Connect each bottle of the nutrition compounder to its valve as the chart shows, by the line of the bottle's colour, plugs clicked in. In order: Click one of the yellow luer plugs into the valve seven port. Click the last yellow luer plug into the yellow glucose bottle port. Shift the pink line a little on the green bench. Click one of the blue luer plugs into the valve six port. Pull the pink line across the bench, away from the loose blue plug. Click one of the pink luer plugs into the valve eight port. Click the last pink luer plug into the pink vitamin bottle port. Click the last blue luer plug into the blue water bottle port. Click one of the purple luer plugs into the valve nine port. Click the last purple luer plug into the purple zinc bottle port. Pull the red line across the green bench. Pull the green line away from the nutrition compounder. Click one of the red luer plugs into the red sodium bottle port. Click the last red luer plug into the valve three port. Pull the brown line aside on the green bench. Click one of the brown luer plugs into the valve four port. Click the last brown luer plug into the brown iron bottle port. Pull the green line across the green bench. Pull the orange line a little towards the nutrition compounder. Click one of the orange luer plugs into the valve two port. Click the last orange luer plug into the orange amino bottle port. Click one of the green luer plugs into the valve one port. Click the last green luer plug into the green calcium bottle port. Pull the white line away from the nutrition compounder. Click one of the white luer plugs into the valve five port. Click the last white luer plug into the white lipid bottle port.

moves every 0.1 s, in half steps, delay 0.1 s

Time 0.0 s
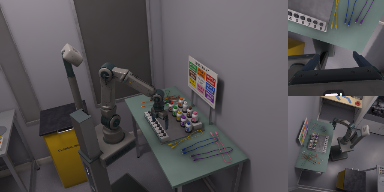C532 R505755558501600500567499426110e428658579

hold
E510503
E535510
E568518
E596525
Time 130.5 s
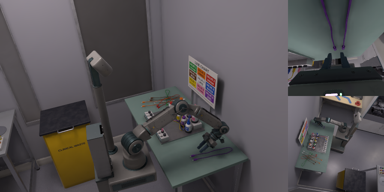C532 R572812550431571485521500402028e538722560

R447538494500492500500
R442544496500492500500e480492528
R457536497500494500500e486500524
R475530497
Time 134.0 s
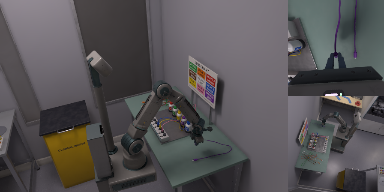C532 R569803559506597525520523405012e511679547

R506474521490508462500
R505474522490508462500
R505472522488506461500
R502472523488504461500
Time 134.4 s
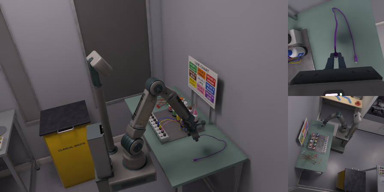C532 R570796564537592516519509402012e498671545

R498470526488504461500
R495464529487504463500
R490458535488504461500
R474452549490502462500
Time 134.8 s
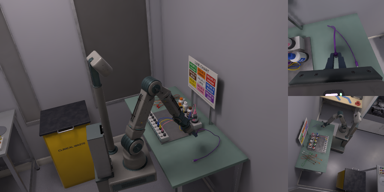C532 R569790569557582508518497402012e495668542

R457450557493504465500
R433452559498504477500
R416460557503504488500
R404474551507504499500
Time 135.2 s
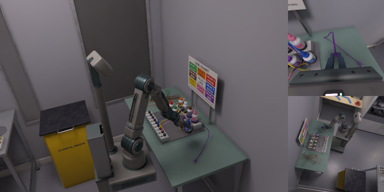C532 R558781581573568503514490401012e486666545

R397486543510506503500
R392500538509504504500
R390514533508504506500
R392526525
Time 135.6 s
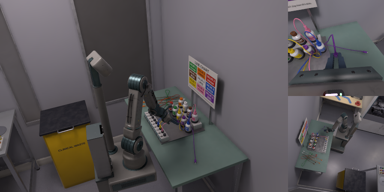C532 R536778590572569506511497401012e476663544

R394538521503502504500
R400550518
R411562514502500501500
R436572509
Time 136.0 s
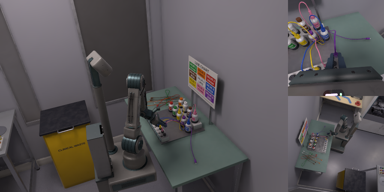C532 R513789595571570506509499400012e472667556

R466572506
R510554507
R543532508
R539512501
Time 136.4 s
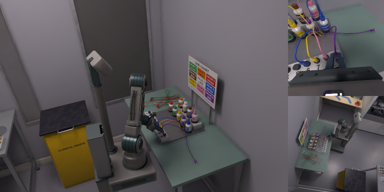C532 R511800596571570506509499400012e474674568

R518502500
hold
hold
R500500500
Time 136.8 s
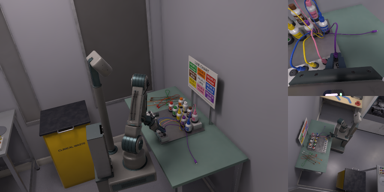C532 R515801596571570506509500400012e477675569

hold
hold
R498506504
R496514507
R496516507
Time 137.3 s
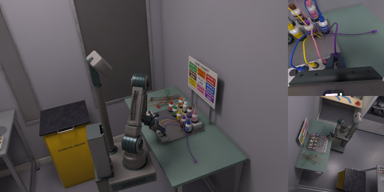C532 R514802597571571506509500400012e478676570

R499516502
R499518497
R501520498
R500514500
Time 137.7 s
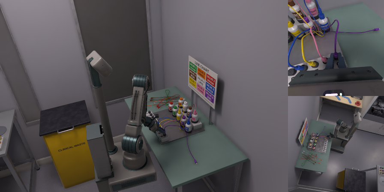C532 R514805597571570507509500400012e478678573

hold
hold
hold
R500516500
R500524500
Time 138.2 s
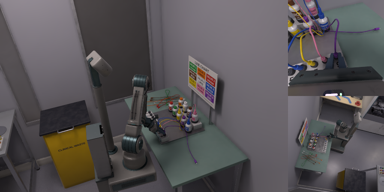C532 R514806597571570507509500400012e478679574

R500522500
hold
hold
R500506500
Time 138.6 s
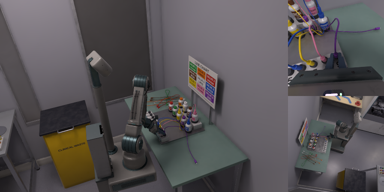C532 R514807597572569507509500400012e479680576

R500500500
R500498500
hold
hold
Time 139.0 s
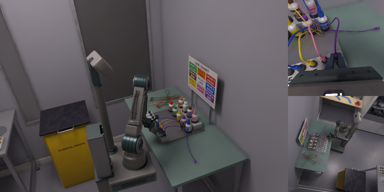C532 R514807597571570506509500400012e479680575

hold
R499498502500500500516
hold
hold
hold
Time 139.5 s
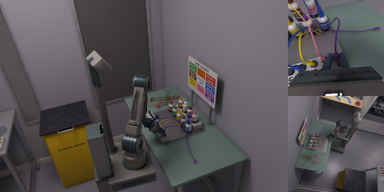C532 R514807598571570506509499400028e479679575

R499500497
R492492498
R483482498
R469468496
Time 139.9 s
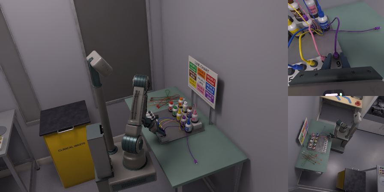C532 R513805597571570506509500400028e477678573

R456454494500500500497
R456434494
R466418497
R504414497499498502500
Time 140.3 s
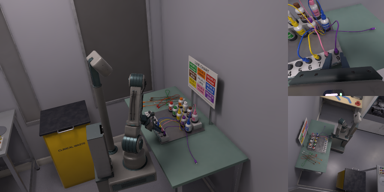C532 R505797597571570507510500400025e472672566

R544420497501494503500
R581444493500490504500
R601468489500484504500
R608490484500482504500
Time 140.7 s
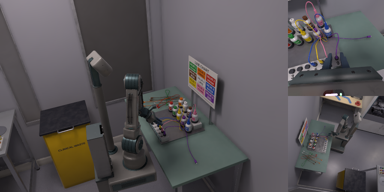C532 R512781596569572510514500401025e469662546

R608502479499478506500
R604512473498474508500
R602518470496472507500
R594524463494468508500
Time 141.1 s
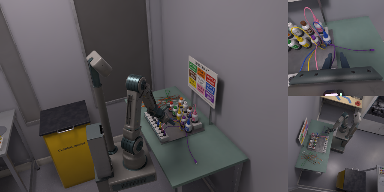C532 R535780592564575520529500404025e475661540

R586528460491466509500
R575530456487464509500
R563530457484464510500
R550526458482466509500
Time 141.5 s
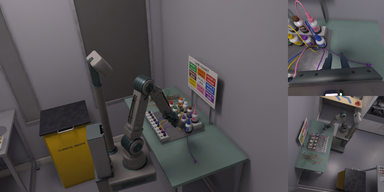C532 R553786583553580528551497414025e487664537

R542524460483466507500
R532524462481466506500
R527522462479466507500
R521520466477468506500
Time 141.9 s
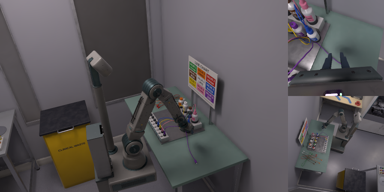C532 R563792574540587528573489432025e500667529

R517520466477470506500
R514518467477470506500
R510516467475472506500
R507516468473472505500
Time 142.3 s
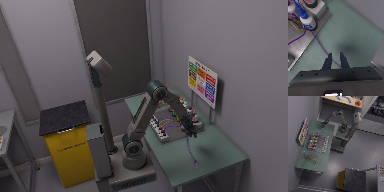C532 R566795567531593522585484450025e503669529

R503516470472472506500
R501514471471474506500
R499512470471474506500
R497512474471474506500
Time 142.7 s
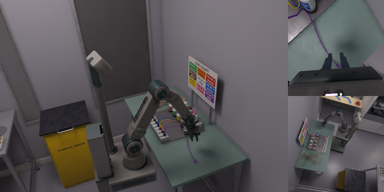C532 R567799561524597508594480471025e505671534

R495512473469476505500
R494512475469478505500
R492510476469478505500
R492510476467478504500
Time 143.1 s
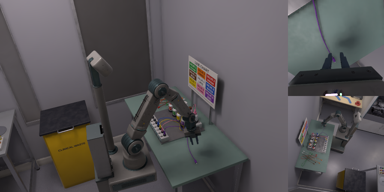C532 R566801555520598491598480493025e505673542

R491510478466480506500
R490508480464482505500
R490510480464484505500e494522557
R489510481464486505500
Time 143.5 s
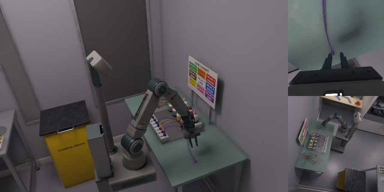C532 R564803551519594471598484512025e505676551

R488508483462488506500
R490508484462490506500
R489510486462492504500
R490510488463498502500
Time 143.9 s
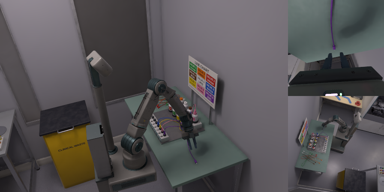C532 R562805547519584449597493524025e504682563

R495510493468502502500
R497518496479504501500
R499530497
R499528497
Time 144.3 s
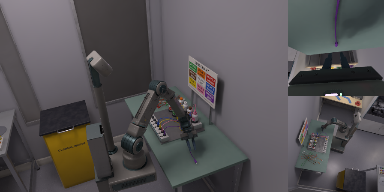C532 R560808546517571432597500525025e505691573

R500520500
R500510500
hold
hold
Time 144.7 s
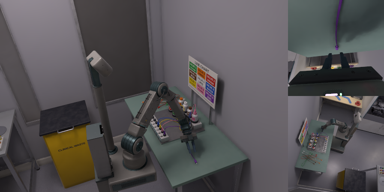C532 R560812546517571432597500524025e507694575

R509520478500504500500
R516538459500510500500
R518546453500510500500
R513538464500506500500
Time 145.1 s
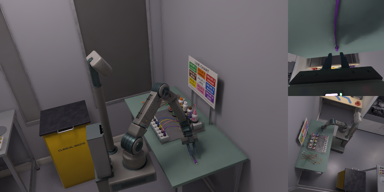C532 R562816541515571431598500521025e511697575

R504530478
R503524490
R501518498
R500512500500500500491
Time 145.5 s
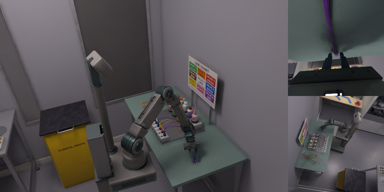C532 R563823536513571430598500518025e515703576

R500508500
hold
hold
R498504499502500501483
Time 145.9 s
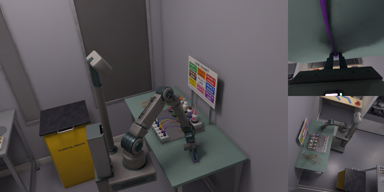C532 R564824536513570430598500518017e516704576

R498502499
hold
hold
R494480504503504499500
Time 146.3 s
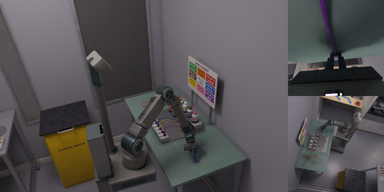C532 R564824536513571431598500518013e516704576

R490454511508508497500
R483428530517516493500
R477416547523522489500
R475416564527526486500
